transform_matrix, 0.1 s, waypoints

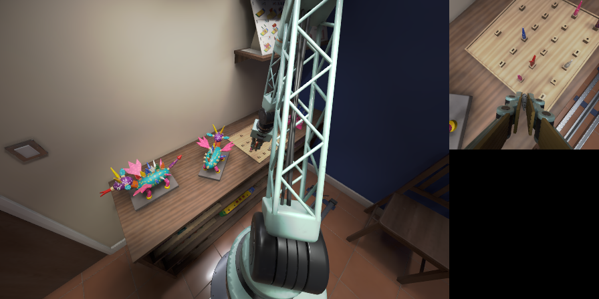R 498 -475 119, 26 -17 -95, -82 -56 -13, 10. Camera 44 159 832, 56 -45 -70, -63 -78 0
matrix: 0.508 -0.820 0.264 0.498 -0.812 -0.558 -0.170 -0.475 0.287 -0.127 -0.949 0.119; gripper: 0.010

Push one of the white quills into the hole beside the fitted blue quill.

matrix: 0.523 -0.789 0.324 0.489 -0.807 -0.581 -0.111 -0.437 0.276 -0.203 -0.939 0.112; gripper: 0.000
